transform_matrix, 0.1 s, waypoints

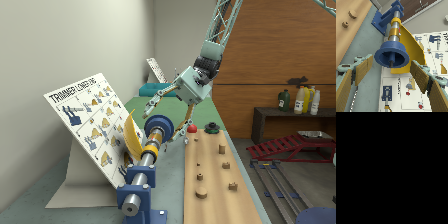R 910 276 120, 46 76 -46, 70 0 71, 100. Base. Camera 833 904 347, 9 -96 -28, -100 -9 -1
matrix: -0.540 0.704 0.461 0.910 0.648 -0.002 0.761 0.276 0.537 0.710 -0.456 0.120; gripper: 0.100
base: 0.000 0.000 0.000

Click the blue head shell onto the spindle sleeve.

matrix: -0.547 0.700 0.459 0.908 0.647 0.006 0.762 0.286 0.531 0.714 -0.457 0.122
base: 0.000 0.000 0.001
